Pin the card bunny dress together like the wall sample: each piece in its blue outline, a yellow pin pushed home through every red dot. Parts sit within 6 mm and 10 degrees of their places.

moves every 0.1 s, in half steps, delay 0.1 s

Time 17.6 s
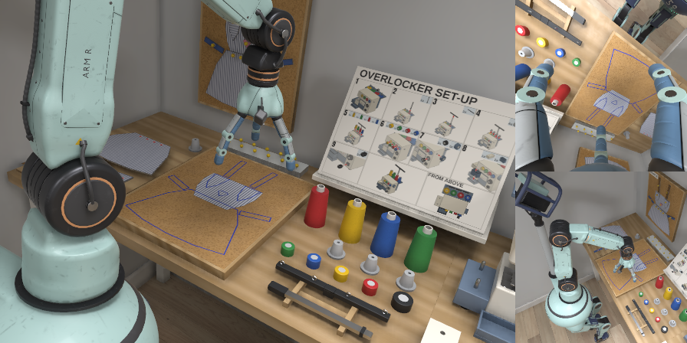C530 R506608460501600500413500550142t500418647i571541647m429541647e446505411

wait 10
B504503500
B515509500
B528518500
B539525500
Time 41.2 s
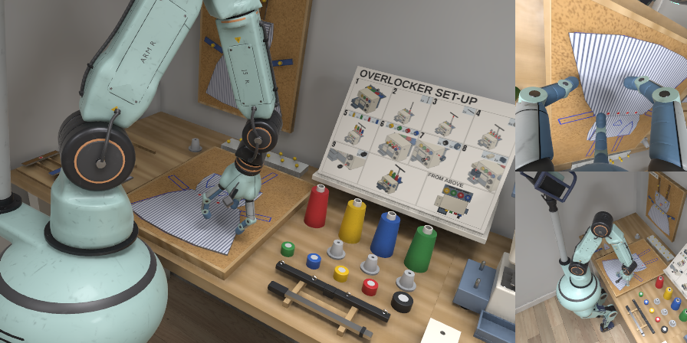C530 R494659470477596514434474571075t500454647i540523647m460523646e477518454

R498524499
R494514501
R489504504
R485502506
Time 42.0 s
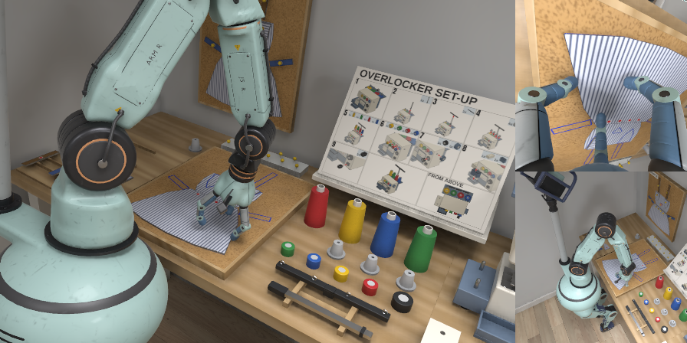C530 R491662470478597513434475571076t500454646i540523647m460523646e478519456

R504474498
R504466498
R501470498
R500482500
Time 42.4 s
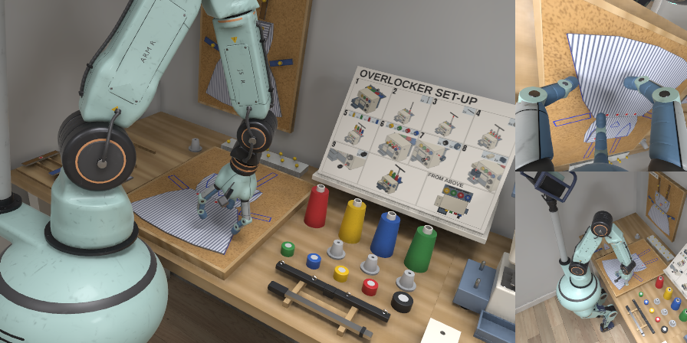C530 R492656470477596514434475571076t500454647i540523647m460523646e472515453

hold
hold
hold
R495476504
R487456510500502500500t500505497i495497495m505497496
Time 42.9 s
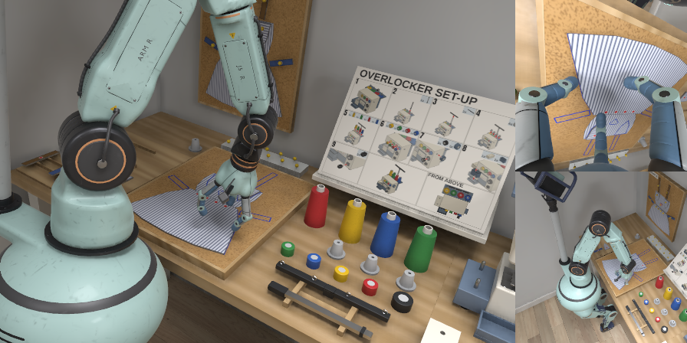C530 R491654470477596514434474571076t500454647i540523647m460523646e470514452

R469460534496516499500t500510492i490494488m510494489
R450478558490532500500t500512488i489494487m512494487
R439498572486544502500t500510493i499499500m502499500
R433514580486552502500t500504499i497498500m504498500
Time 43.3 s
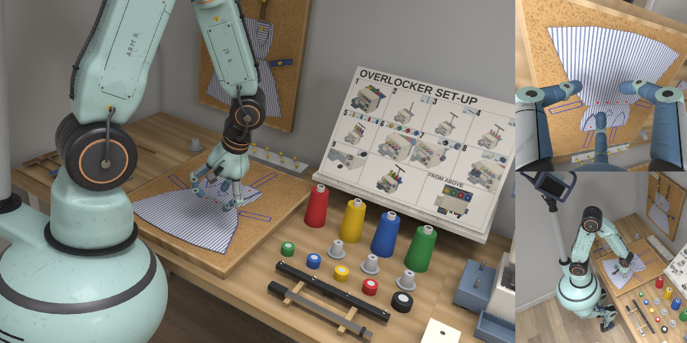C530 R483647479480597512446479582052t500465637i529517635m471517636e459510453

R431520583487556500500t500498501i498499497m502499497
R428522581486560499500t500498498i497499494m502499494
R424522575486560499500t500501495i499499495m501499495
R421522573488562499500t500501498i500499500m499500500
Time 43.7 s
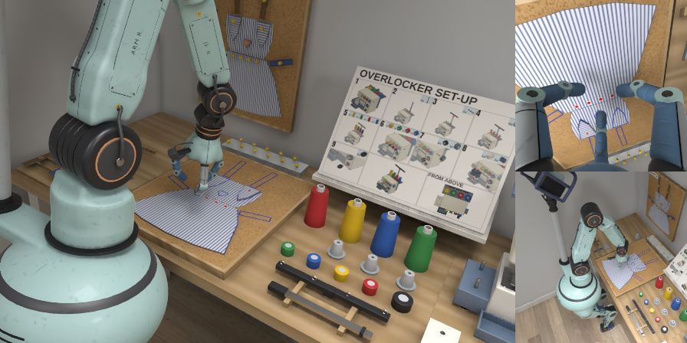C530 R468652497485599509485489598049t500466636i527516634m473516634e455512462

R416522569488564499500t500504498i496498499m504498499
R413522567488564499500t500501499i500500499m499500500
R414524560490564497500t500501501i497499498m503498498
R410524554491566495500t500500499i502501500m499501499
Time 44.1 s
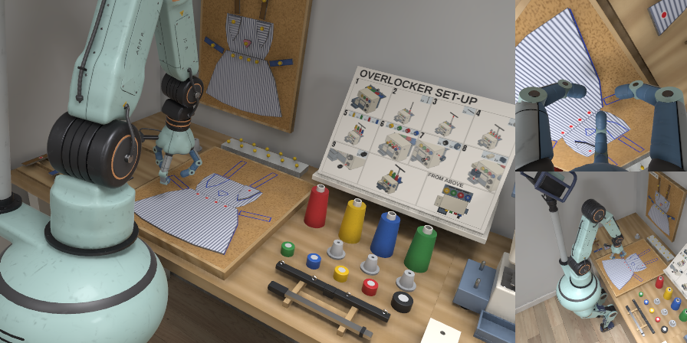C530 R450657511491599505532498595045t500469633i526515632m474515633e448516473

R408524548494566495500t500500499
R406524544494566495500
R406524536494564495500
R413522531494560495500
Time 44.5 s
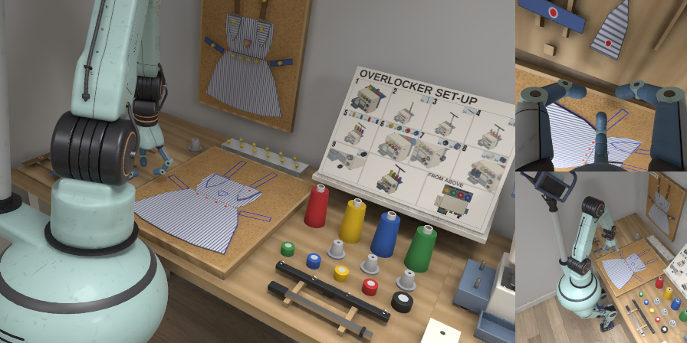C530 R430662521497600502573501568046t500469633i527516633m473516632e438521483

R430518522495548496500
R453512515498534496500
R477506507501518498500
hold
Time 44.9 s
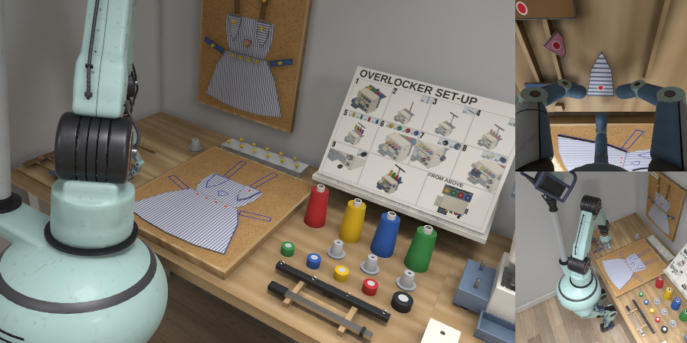C530 R416665525501600500591499542047t500469633i527516633m473516632e430525488

hold
R501500498499500502500
R500500500
hold
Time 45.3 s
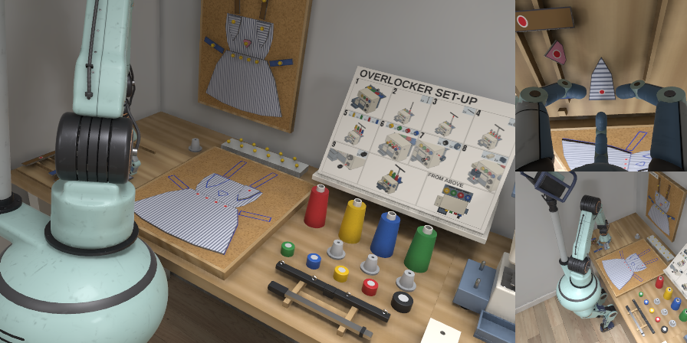C530 R416665525500600500591500541047t500469633i527516633m473516632e431525488

R500502500
R502514501500498500500
R502526501500496500500
R500532503500496500500
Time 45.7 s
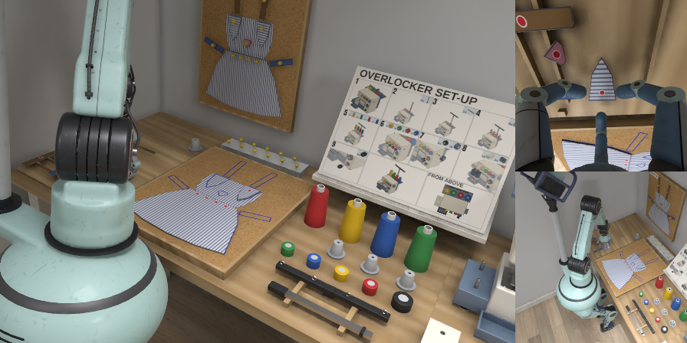C530 R416667526500600500591500542047t500469633i527516633m473516632e430527490

R500528503500496500500
R502518501
R500506500
hold
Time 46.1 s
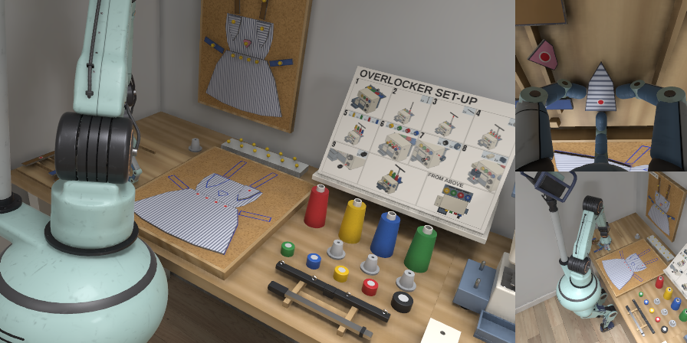C530 R416672526500600499590500544046t500469633i527515632m473516632e430530493

Rt500504500i496498500m504497500
hold
R500502500
Rt500503500i496498500
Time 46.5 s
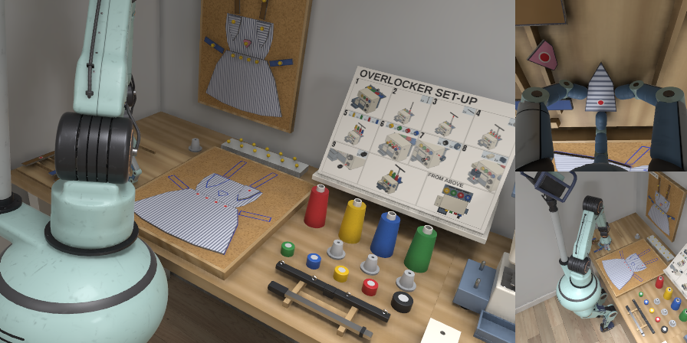C530 R416672526500600500590500544040t500472633i525514632m476514633e430530493

Rt500502499i498499499m502499499
Rt500504498i495497498m505497498
R500500500
R500488500
R500474500
R500468500
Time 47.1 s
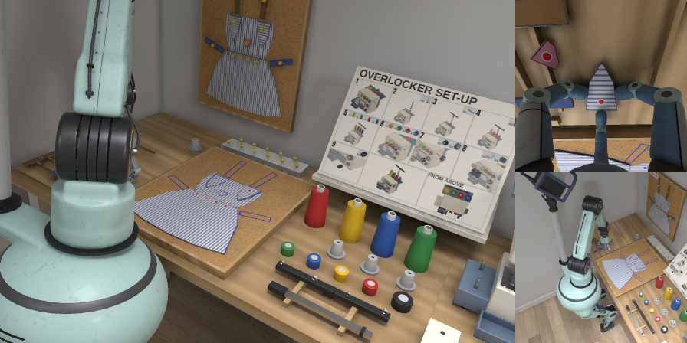C530 R416669526500600500590500544039t500472633i524515633m477513632e430528491

R500472500
R500482500
R500494500
hold
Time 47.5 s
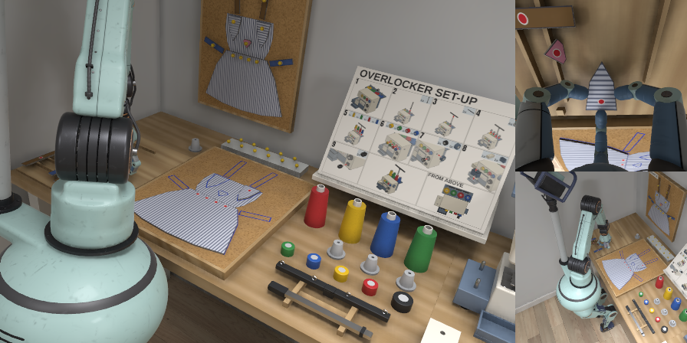C530 R416665526500600500590500544039t500472633i524515633m477513632e431525488

hold
R510482500500498500500
R524466501500492500500t500504498i496495497m503498498
R546470503500474500500
R566482503500456500500
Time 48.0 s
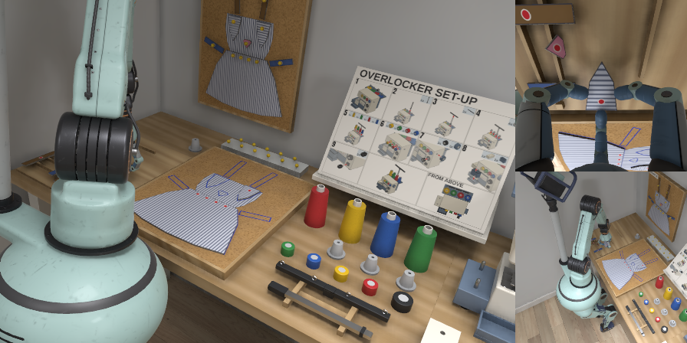C530 R420661526500600500587500549039t500472633i524515633m477513632e434522484

R579492503500444500500
R580498504500438500500
R579500503500436500500
R579500503500436500500
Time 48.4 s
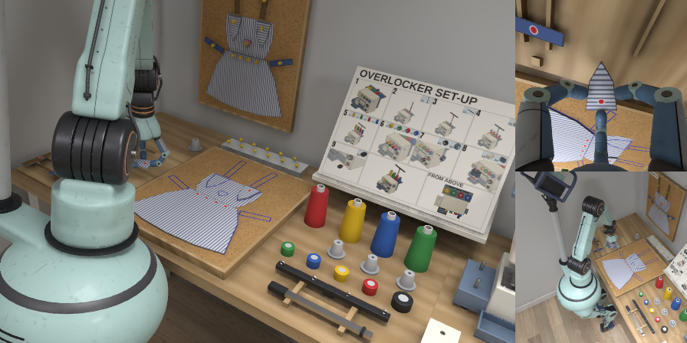C530 R437659527500600500559500581039t500472633i525514633m477513632e442521483

R578502504500436500500
R578502504500436500500
R578500504500436500500m502499499
R579500503501434498500
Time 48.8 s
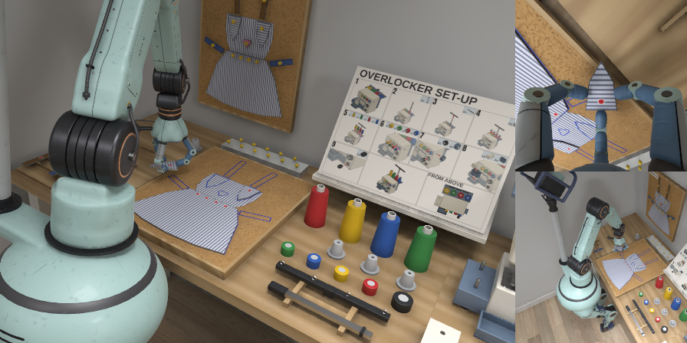C530 R454659528499600500515500599039t500472633i525514632m477513632e450522483

R580500504501434498500
R578502504500438500500
R578510504500444500500
R576518503501454498500
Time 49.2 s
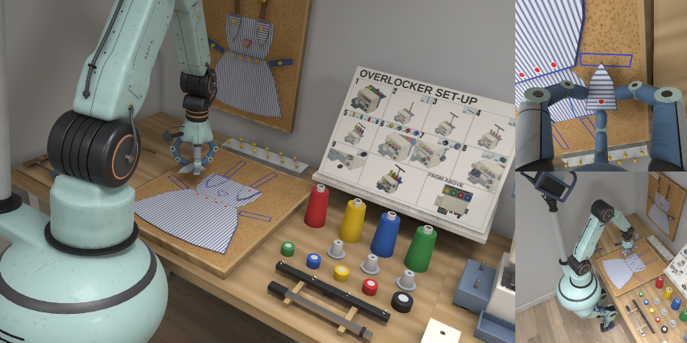C530 R471660529499600500468500595039t500472633i525514633m477513632e458525483

R563524503501472498500
R542526502
R520516500500496497500i497496498m501500500
Rt500503498m500500501
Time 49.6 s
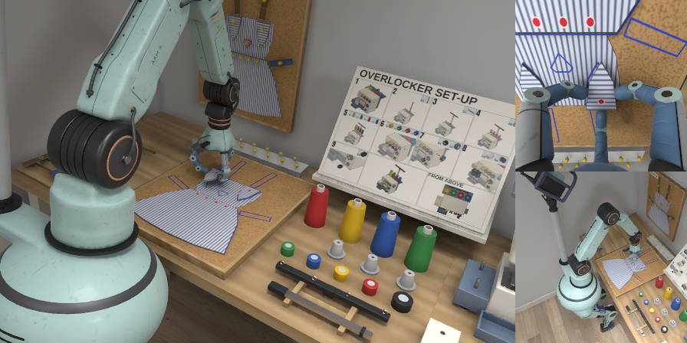C530 R483665529499600500452500588039t500472633i525514633m477513632e464529486

hold
R500500500500502500500i497497498m502499499
Rt500503499m501499499
Rm500500499
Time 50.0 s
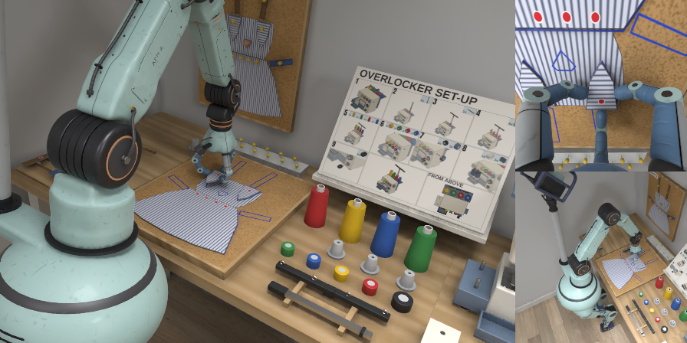C530 R484665529500600500452500588039t500472632i525514633m478513633e464529486

hold
R500506503m501499499
R502514504
R502516504
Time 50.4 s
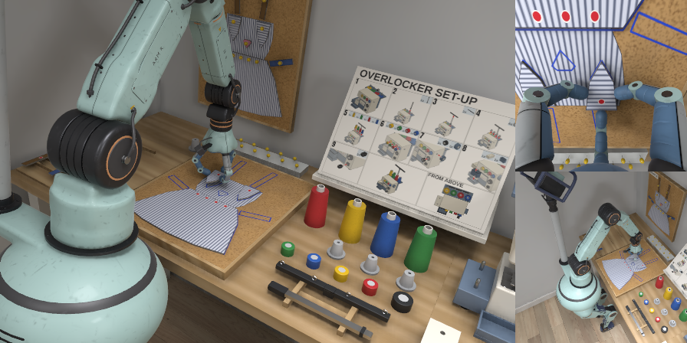C530 R484666530500600500452500588039t500472633i525515632m477513632e464530487

R503514502
R502508501m501500500
hold
Rt500501500i499499500m501500500
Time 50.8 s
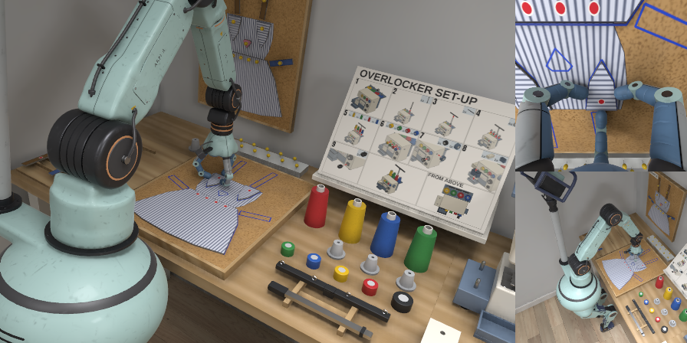C530 R484668530500600500452500588039t500472633i525515632m477513632e465532488

Rt500499500i501501500m499501500
Rt500496500i503502500m497502500
hold
Ri502501500m497502500
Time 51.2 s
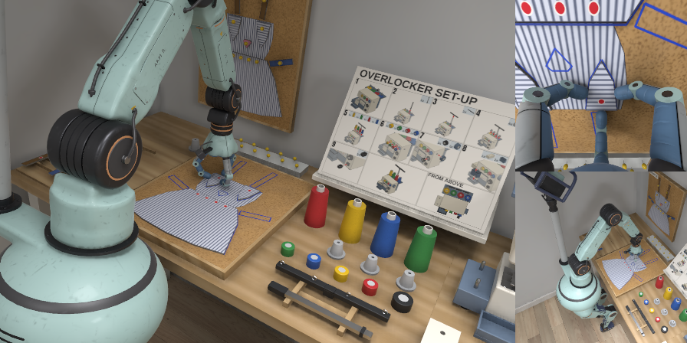C530 R484668530500600500452500588043t500470633i526516633m476514632e465532488

R499496502t500504500i497498500m501499501
R493478500
R481458498500498500500
R451456495500494500500t500502499m501499499
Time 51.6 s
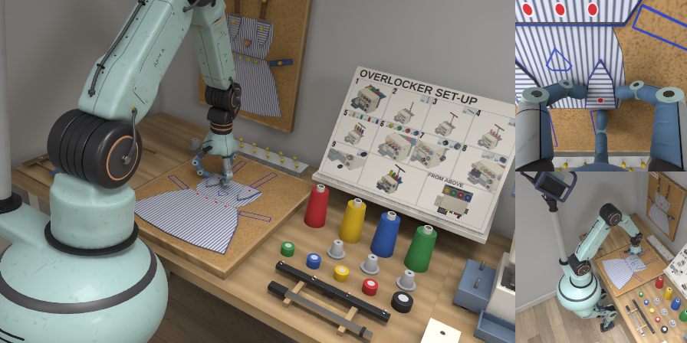C530 R483665530500600500452500588041t500472633i525515633m476514633e462528485

R419468493500490500500t500504499i496498498m504497498
R401486494500486500500t500501500i500499500m501500500
R392498493499484502500m500500501
R391504491499484502500t500498501
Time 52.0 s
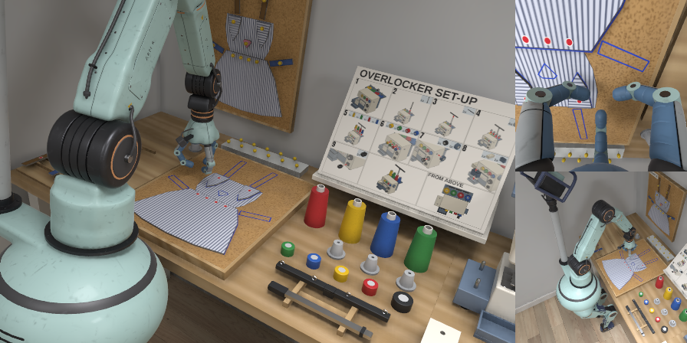C530 R465659529501600500445500583035t500475632i522513632m478513632e452523483

R391504491500484500500
R391504491500484500500t500499500
R389504490500484503500
R391506491500484503500
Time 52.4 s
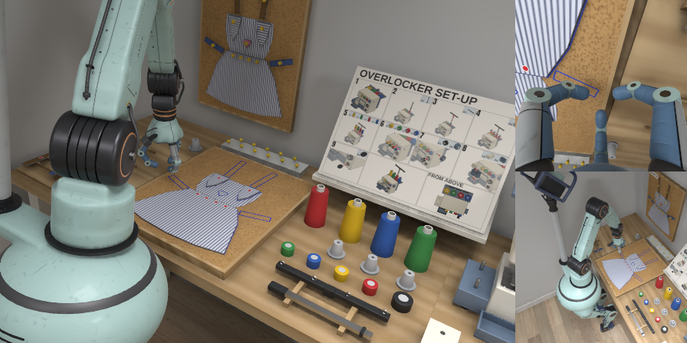C530 R441660527501600500435501576038t500473633i524513632m477513633e442522483

R391506491499484502500
R391504491499484502500
R392504493499484502500
R392506493500484503500
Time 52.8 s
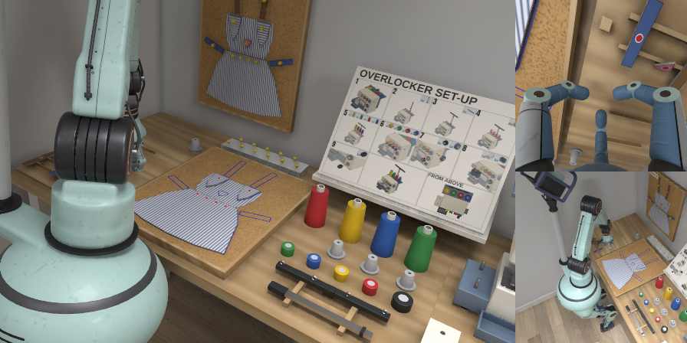C530 R417661524501600500426501568038t500473633i524513632m477513633e430523485

R389506493500484503500
R392504493499484502500
R398504492500484500500
R419504493502488501500
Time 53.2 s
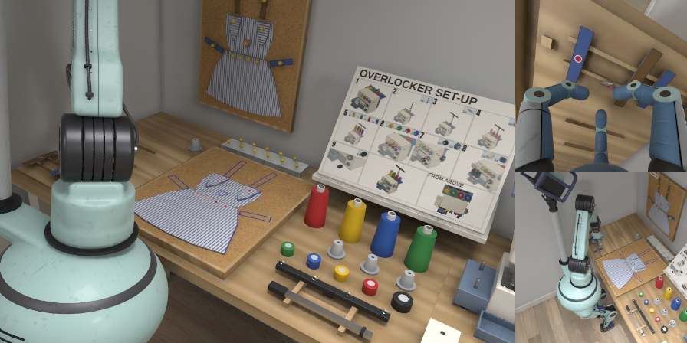C530 R393662523501600500419501558038t500473633i524513632m477513633e417526486

R445502496500492503500
R474502498
R492500501
hold
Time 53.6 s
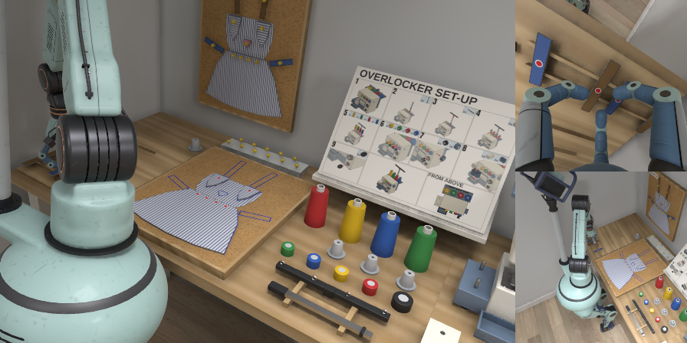C530 R382663522500600500416500554038t500473633i524513632m477513633e413527486

hold
R500514500500498500500
R498528499
R497532500
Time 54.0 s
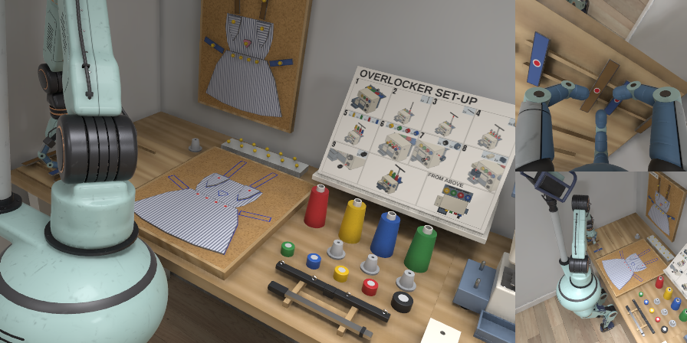C530 R382665522500600500415500553038t500473633i524513632m477513633e412529488

R497528500500498500500
R498518499
hold
hold
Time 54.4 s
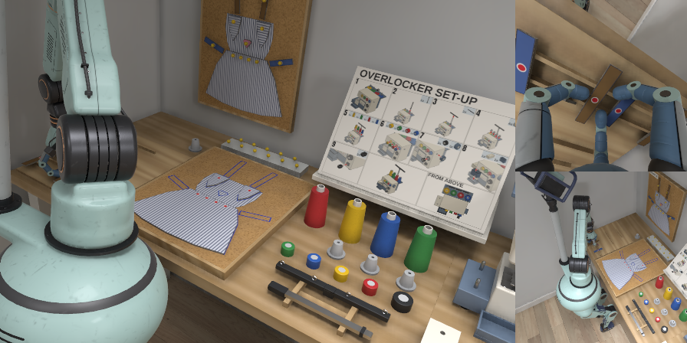C530 R382669522500600500415500553038t500473633i524513632m477513632e410531490

Rt500505500i496498500m504498500
hold
Rt500505500i496498500
Rt500503500i500501500m504498500
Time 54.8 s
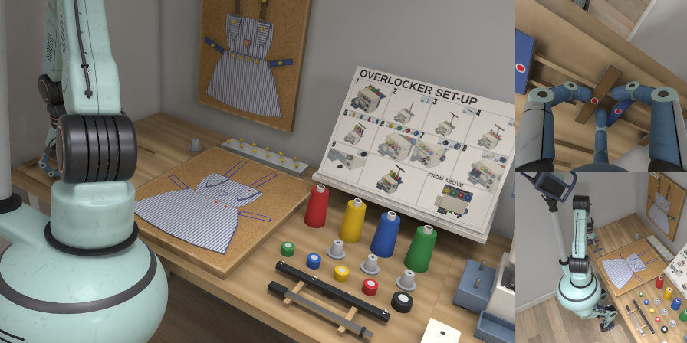C530 R382670522500600500415500553031t500477633i522512633m480511632e410531490

Rt500503500m504498501
Rt500503500
Rt500503500m504498500
Rt500498500m504497500
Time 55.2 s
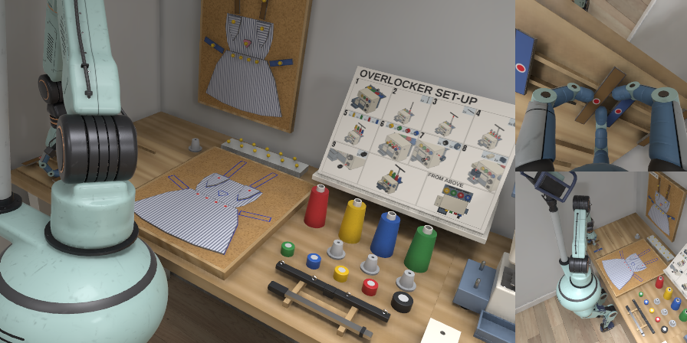C530 R382669522500600500415500553027t500480633i522513633m484510633e410531490

Rm505497500
hold
Rt500503499i497498499m501499499
Rt500506497i495497497m502498497
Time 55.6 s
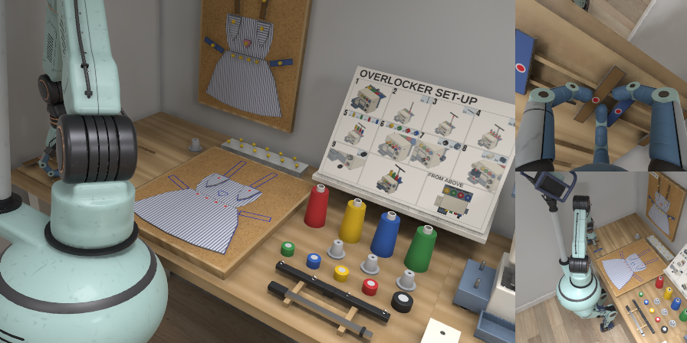C530 R382670522500600500415500553026t500478633i522513633m487508633e410531490

R503496500
R507478500t500503499i496498498m501498498
R516458502i498499499
R543452503i501499501
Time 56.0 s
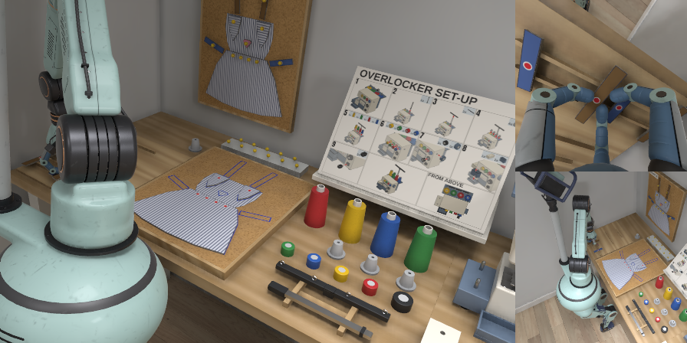C530 R383665522500600500415500553021t500480633i519511631m488508631e413528487

R572458508500502500500
R594474509i501500501m499498500
R602492508500502500500m499497500
R605500508500502500500t500504498i499499500m500497500
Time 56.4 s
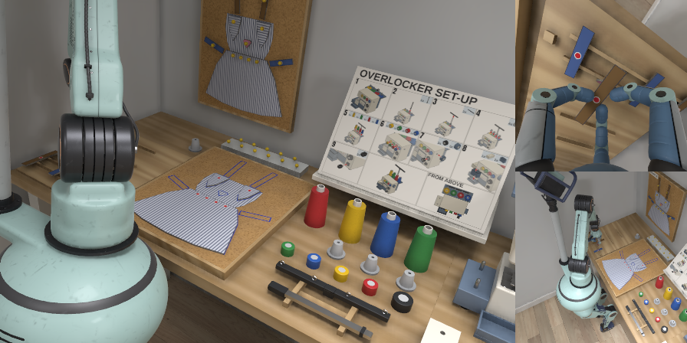C530 R402659524499600500416499554022t500480633i520511632m488508631e425522483

R605500511498504499500m501496500
R608500510t500505497i498498499m502496499
R608500510501502498500
R607500509501502498500
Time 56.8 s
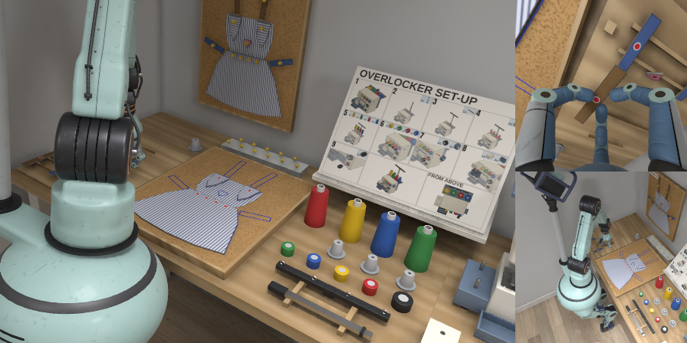C530 R426659526499600500417499555021t500480633i519511632m488508632e437521483

R607500509
R608500510500502497500i500498500m501496499
R607502512500504497500
R607502512500504500500
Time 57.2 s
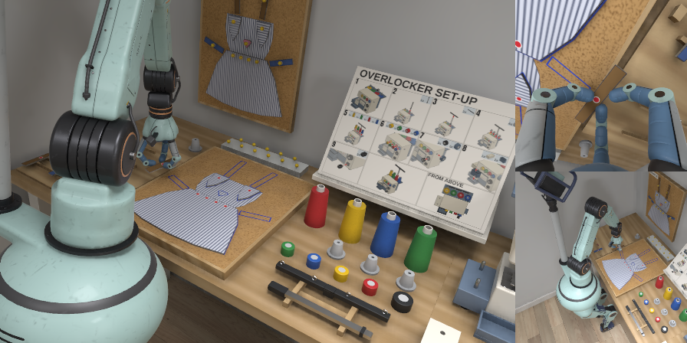C530 R449659528500600500418500557021t500480633i519510632m488507632e447522483

R608500510
R608500510501502498500t500504498i498500499m502498498
R605500511500502497500i497499499m503498498
R605500511500502497500i497499498
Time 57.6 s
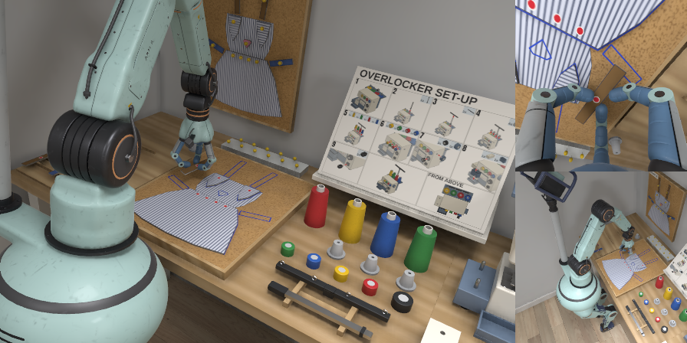C530 R473659530499600500419499558020t500480633i518510631m489508631e458525483

R608500510501504498500
R608502510t500504498m502497499
R605502511t500505498i499499500
R604508509498502499500
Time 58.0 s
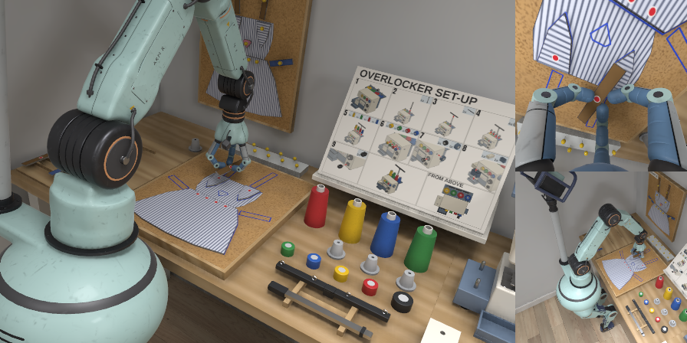C530 R497659533499600500420499560017t500481633i516509630m490508631e468530484

R598516510t500504498i500500501
R575524507501502498500t500504497
R548528504i499500500
R522518501
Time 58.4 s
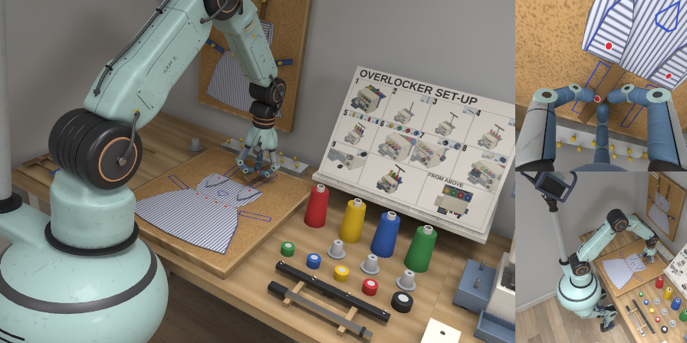C530 R513664534499600500420499561017t500481634i516510631m490508631e477538487

Ri501500500
R499500502i501500500
hold
hold
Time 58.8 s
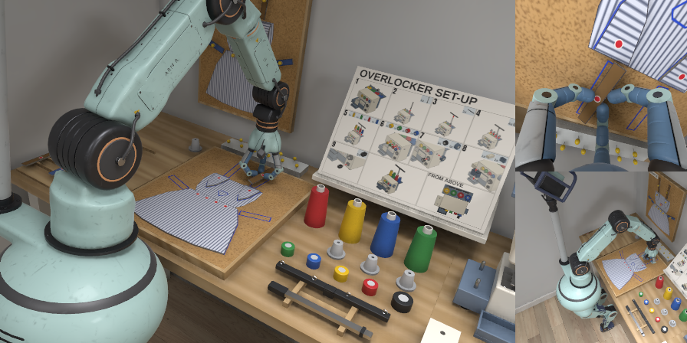C530 R514665534500600500420500561017t500481634i516510631m491508631e478538487

R502506501
R504514501t500503498m500497500
R506516502
R505514504
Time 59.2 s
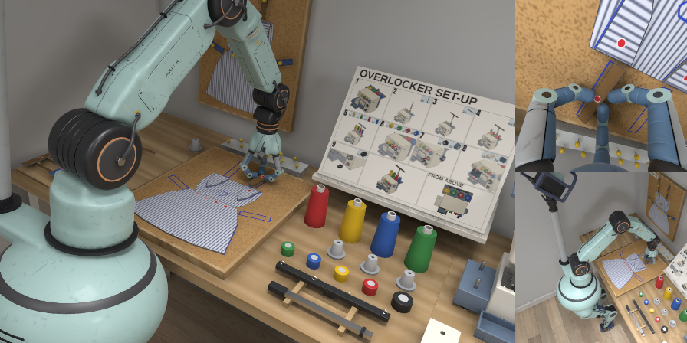C530 R515667535500600500420500561018t500481634i516510631m490508631e479540488

R503508502
hold
Rt500501499i501500501m497499501
Rt500497499i503501501m492501501
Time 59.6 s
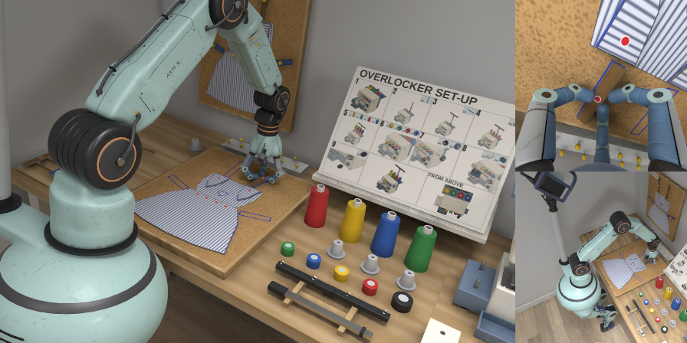C530 R515668535500600500420500561018t500481633i517510631m490509631e479541489

Rt500494500i504502501m489503501
Ri504502501m489503501
Rt500496500m493503501
Rt500499500
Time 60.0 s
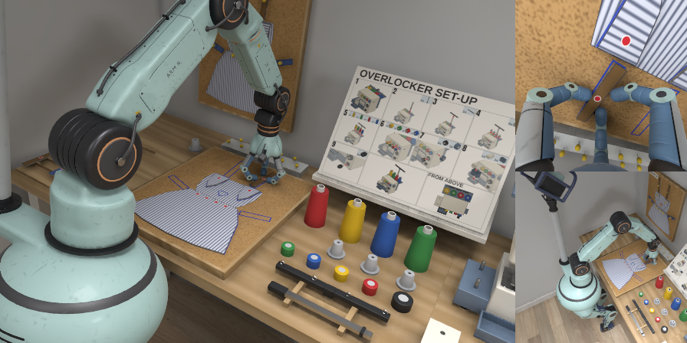C530 R515668535500600500420500561032t500476633i520512632m479512632e479541489

Rm499501500
R498496499t500498500i503501500m498502500
R491478498
R481460495
R451456488m499500500
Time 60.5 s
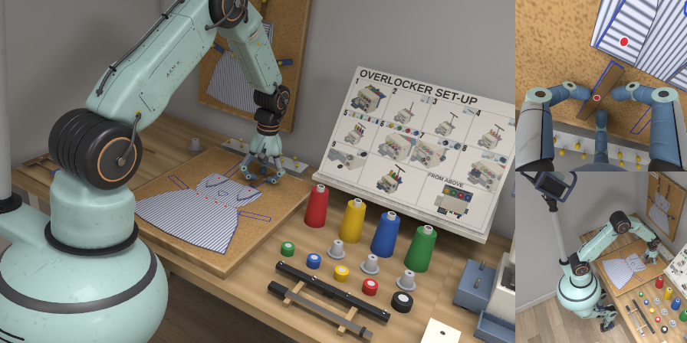C530 R514665535500600500420500561037t500474633i523513632m477514633e477537487

R421466482
R402484480500498500500
R396498478499496502500
R393502475
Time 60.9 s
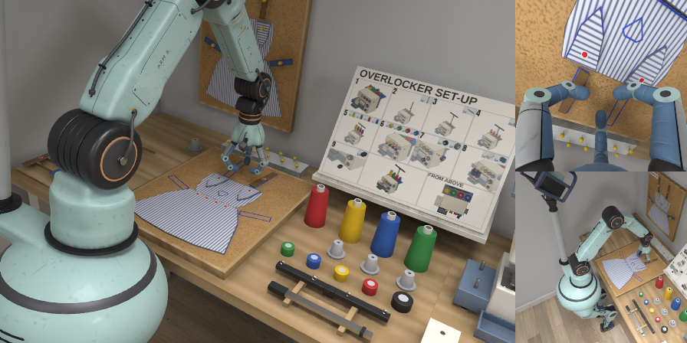C530 R496659531500600501420500560038t500473633i524513632m477513633e467528483

R393504475499498502500
R393504475
R393504475500498500500
R394504477500496500500
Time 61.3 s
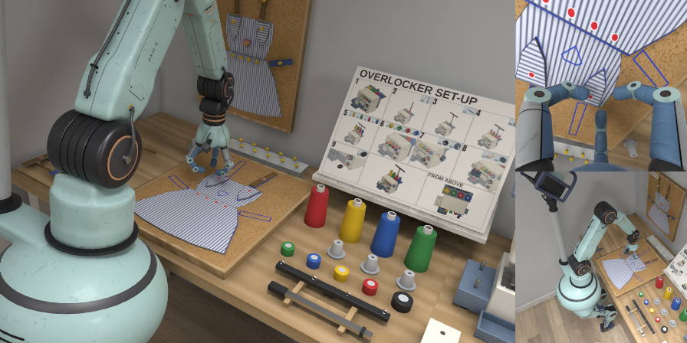C530 R473660525500600500419500559038t500473633i524513632m477513633e456523481

R393504475
R393504475499498502500
R391504477499498502500
R394504477499498502500
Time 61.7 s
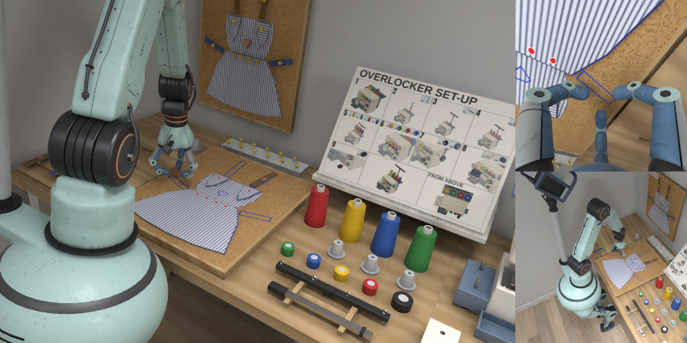C530 R449661520501600500418501557038t500473633i524513632m477513633e446520481

R394504477
R394504477499498502500
R393504478499496502500
R396504478
